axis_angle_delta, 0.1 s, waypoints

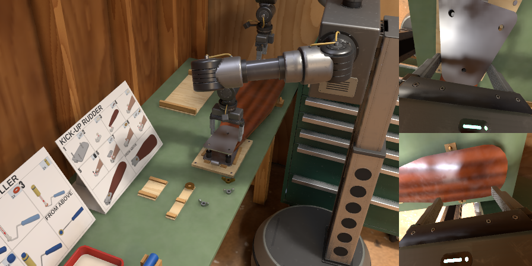R 378 -298 202, 0 0 -100, -2 -100 0, 110. L 415 155 81, 0 0 -100, 100 -9 0, 103. Base. Camera 90 1534 1124, 24 -77 -59, -95 -30 0

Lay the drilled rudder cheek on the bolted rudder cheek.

right position: 0.0 0.0 0.1; rotation: 0.99 -0.15 0.00 0.8
left position: 0.0 0.0 -0.2; rotation: -0.02 0.73 -0.68 0.4; gripper: 9.3
base: 0.0 0.0 0.0
